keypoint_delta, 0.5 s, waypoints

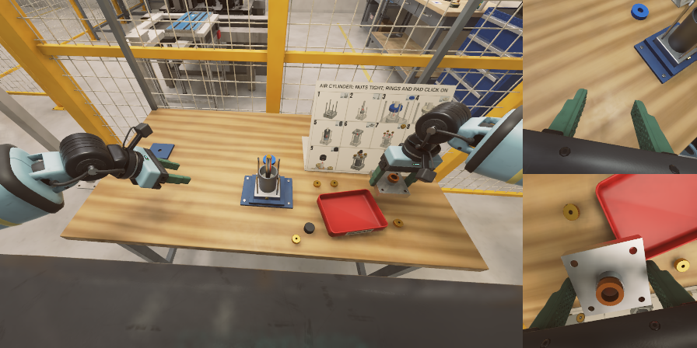R 373 458 331, 0 100 -1, -100 0 7, 84. L -231 429 343, 48 77 43, 66 0 -75, 56. Base. Camera 559, 0 78 62, 100 0 0

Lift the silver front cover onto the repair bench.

R562574494491499500511500499 L500501500500500499500501499
